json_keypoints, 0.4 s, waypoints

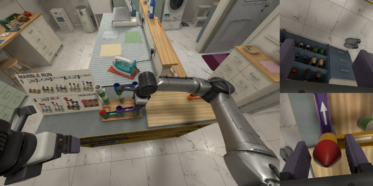R 455 -74 188, 6 29 -96, 98 -21 0, 57. L 300 205 339, 0 0 -100, 0 -100 0, 94. Base. Head -18 57. Camera 226 -21 655, 51 -17 -84, -31 -95 0
{"right": {"points": [447.5, -108.8, 302.8, 417.4, -66.1, 188.1, 492.2, -82.2, 188.1]}, "left": {"points": [299.7, 205.1, 458.9, 299.6, 148.1, 338.9, 299.6, 262.1, 338.8]}, "base": [0.0, 0.0, 0.000], "head": [-0.313, 1.003]}

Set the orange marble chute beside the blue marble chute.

{"right": {"points": [445.3, -139.5, 326.0, 415.8, -96.9, 211.2, 490.4, -114.2, 211.2]}, "left": {"points": [299.9, 204.6, 459.0, 299.8, 147.6, 339.0, 299.8, 261.6, 338.9]}, "base": [0.0, 0.2, 0.000]}
